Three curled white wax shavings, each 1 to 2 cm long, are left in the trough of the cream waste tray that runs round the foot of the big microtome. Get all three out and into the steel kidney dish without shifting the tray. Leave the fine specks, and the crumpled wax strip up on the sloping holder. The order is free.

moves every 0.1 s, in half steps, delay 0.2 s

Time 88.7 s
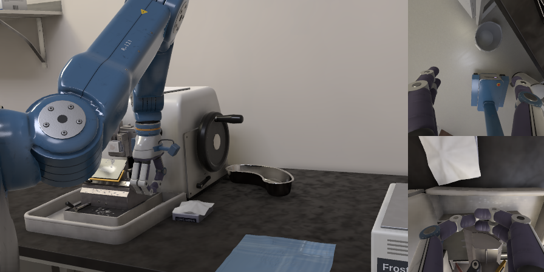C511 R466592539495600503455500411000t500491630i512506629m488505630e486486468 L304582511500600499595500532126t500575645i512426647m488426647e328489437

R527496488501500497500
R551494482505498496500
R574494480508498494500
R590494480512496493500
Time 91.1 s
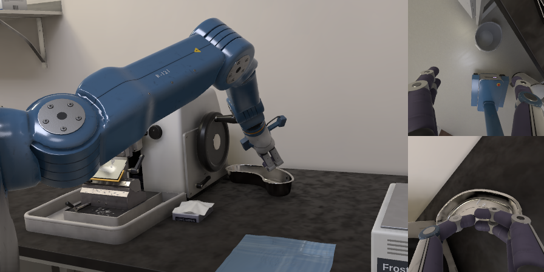C511 R543586575529575559545544422000t500491629i512506629m488505631e511508462 L304582511500600500595500532126t500575645i512426647m488426647e328489437

R505508511502492490500
hold
R497494484
hold
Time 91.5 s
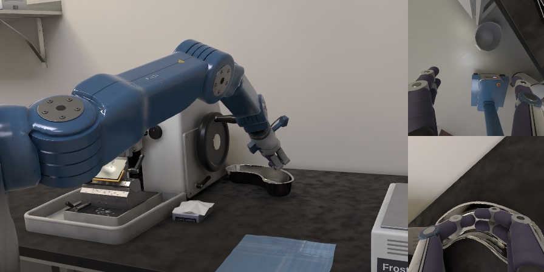C511 R547588583530572563555541427000t500491629i512506629m488505631e503515472 L304582512500600499595500532126t500575645i512426647m488426647e328489437

hold
hold
hold
R496492482
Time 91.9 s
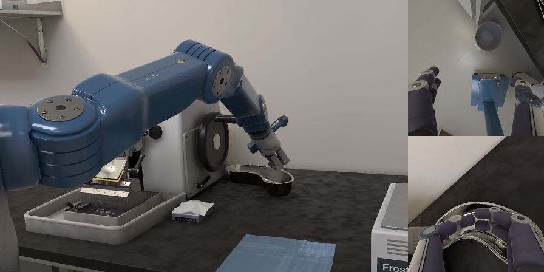C511 R547588583530571563555541427000t500491629i512506629m488505631e503516472 L304582511500600499595500532126t500575645i512426647m488426647e328489437

R494492481
hold
hold
hold
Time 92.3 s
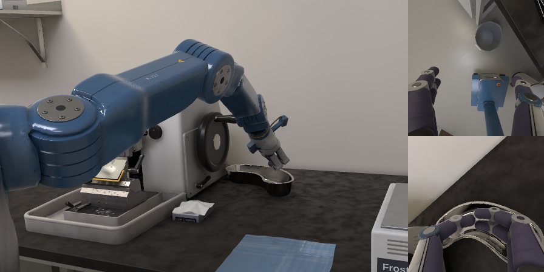C511 R547588583530571563555541427000t500491629i512506629m488505631e503515472 L304582511500600499595500532126t500575645i512426647m488426647e328489437

R497512484
R497528484
R497534484
R497532484
